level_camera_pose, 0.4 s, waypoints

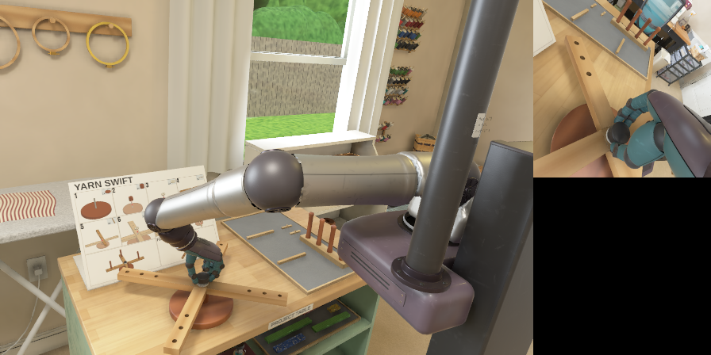R -110 601 839, -1 100 0, 85 1 53, 24, tips 13 27 124, 24 66 125, 7 66 125, -10 43 56, -22 42 51. Camera 1479, 3 35 94, 100 -9 0
R472650460499600500585501553024t500500500i500500500m500500500r500500500l500500500

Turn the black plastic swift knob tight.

R472650460500600500599500512009t506528490i498487496m499486494
